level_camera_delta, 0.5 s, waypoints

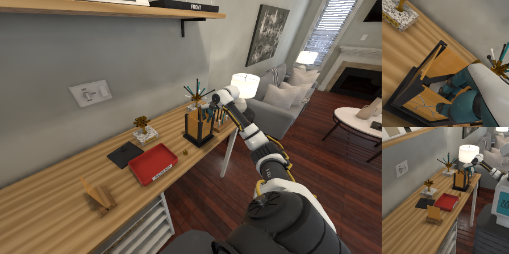R 96 449 629, 0 100 0, -70 0 72, 0, tips 15 39 125, 24 54 126, 7 54 126, -10 40 66, -21 39 59. Base. Head -37 38. Camera 625, 0 62 78, 100 0 0

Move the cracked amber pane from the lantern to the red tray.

R501483500500500500499t502521490i497490495m499491495r500500495l501501495 B500500500
